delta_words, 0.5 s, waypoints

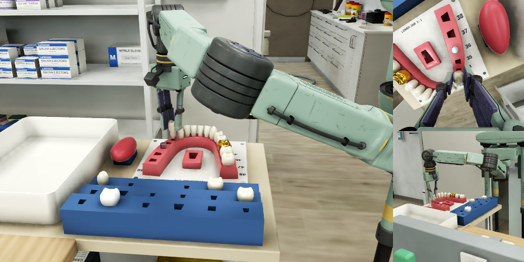R -64 323 841, 0 100 0, -84 1 55, 21. Base. Camera 402, -1 38 92, 100 1 0

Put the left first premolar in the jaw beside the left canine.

R left 1 down 12 tipaway 0 close 6 B500500500
